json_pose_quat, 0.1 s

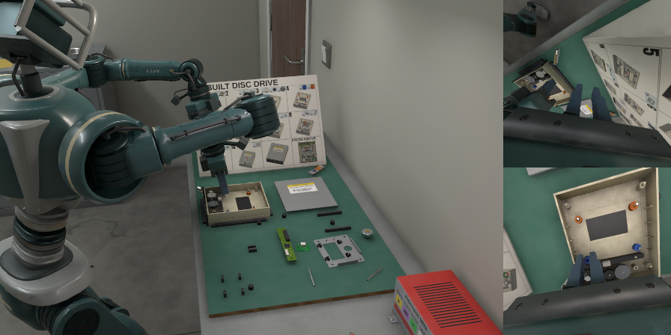R 450 -121 55, 14 -12 -98, -64 -76 0, 11. L 540 4 158, 5 -30 -95, 98 17 0, 19. Base. Camera -399 -990 762, 66 59 -47, 65 -76 -3
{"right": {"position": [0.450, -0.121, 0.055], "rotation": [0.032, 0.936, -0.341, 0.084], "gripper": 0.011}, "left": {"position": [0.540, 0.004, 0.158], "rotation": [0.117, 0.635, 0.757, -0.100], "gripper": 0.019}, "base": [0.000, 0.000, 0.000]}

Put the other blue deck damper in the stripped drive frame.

{"right": {"position": [0.450, -0.121, 0.044], "gripper": 0.007}, "left": {"position": [0.540, 0.004, 0.157]}}
